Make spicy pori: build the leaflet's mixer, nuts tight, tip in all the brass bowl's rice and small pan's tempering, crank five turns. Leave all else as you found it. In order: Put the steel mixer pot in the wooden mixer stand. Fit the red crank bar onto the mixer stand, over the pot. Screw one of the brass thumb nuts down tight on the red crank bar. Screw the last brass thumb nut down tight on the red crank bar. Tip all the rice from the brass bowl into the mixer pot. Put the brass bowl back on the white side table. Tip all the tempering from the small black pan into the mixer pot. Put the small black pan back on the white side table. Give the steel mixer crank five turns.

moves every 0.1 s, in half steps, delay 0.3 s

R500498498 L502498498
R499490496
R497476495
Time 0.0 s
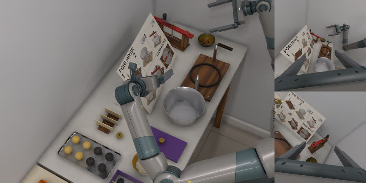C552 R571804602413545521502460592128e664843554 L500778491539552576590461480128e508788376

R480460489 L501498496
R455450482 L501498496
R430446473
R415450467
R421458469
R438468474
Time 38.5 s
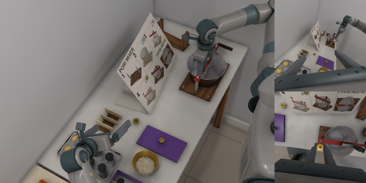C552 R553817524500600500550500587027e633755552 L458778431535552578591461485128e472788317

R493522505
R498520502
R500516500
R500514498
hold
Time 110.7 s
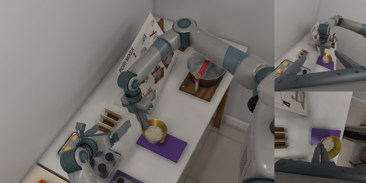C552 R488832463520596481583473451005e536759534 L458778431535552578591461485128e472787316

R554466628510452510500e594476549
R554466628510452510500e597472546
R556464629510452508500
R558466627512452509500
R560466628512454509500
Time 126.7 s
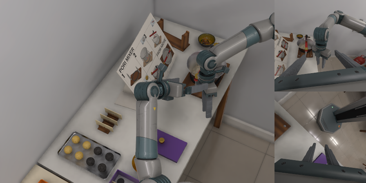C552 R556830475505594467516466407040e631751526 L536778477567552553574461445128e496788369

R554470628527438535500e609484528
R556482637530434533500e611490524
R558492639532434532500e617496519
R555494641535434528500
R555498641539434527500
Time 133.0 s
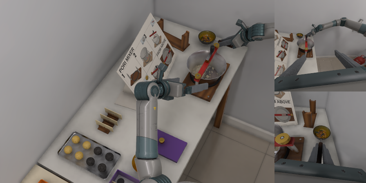C552 R590846600447571546565500576017e695762531 L536778477567552553574461445128e496788369

R501494496
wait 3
R497478493501506504500
R492458488501514506500
R487428483502526509500
R480406477502536511500
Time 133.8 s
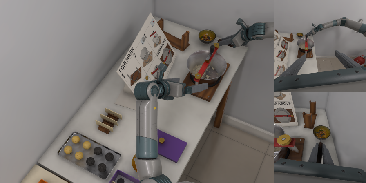C552 R590845600446571546565500576017e695762531 L536778477567552553574461445128e496788369

R472388469501542515500e487482505
R463384461501544515500
R452388449499544516500
R440398436499544514500
R429412423499544514500
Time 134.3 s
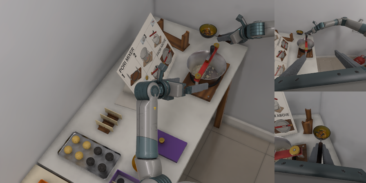C552 R587832597452568555578504563017e696760531 L536778477567552553574461445128e496788369

R419430413497544514500
R412446407497542514500
R409460402495542513500
R405474400495542513500e344502495
R403480399495542513500e335502487
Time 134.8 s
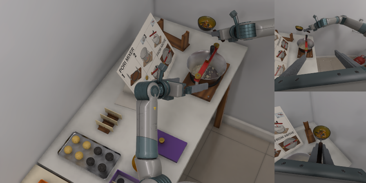C552 R576814584466566567593512535017e683757534 L536778477567552553574461445128e496788369

R403486399493542513500
R401488401493542513500
R400490403491542512500
R400492403491544512500
R402498405491544512500
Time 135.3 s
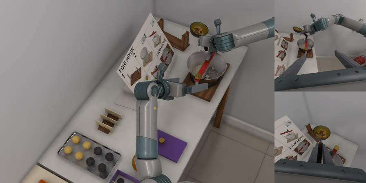C552 R557808565481567572597522505017e653757532 L536778477567552553574461445128e496788369

R403502407489544514500
R406514414489542514500
R414526424489540512500
R434536445492534510500
R458538466494526509500
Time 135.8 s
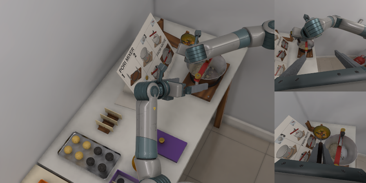C552 R537808546498572570592529472017e620760521 L536778477567552553574461445128e495788370

R481526486
R495512495499508504500
hold
R502498498
R502498498502500498500
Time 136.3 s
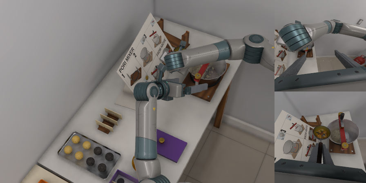C552 R524815536509577563580532450017e602764508 L536778477567552553574461445128e495788370

hold
R502496498
hold
hold
hold
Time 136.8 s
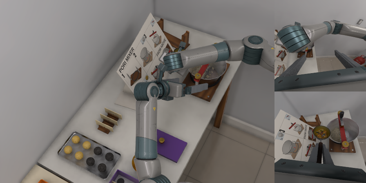C552 R523815536509577563580532449017e602765507 L536778477567552553574461445128e495788370

R504496501
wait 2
R508490500502500511500
R512484501501500525500
R520478500502500537500
R524476501500502545500
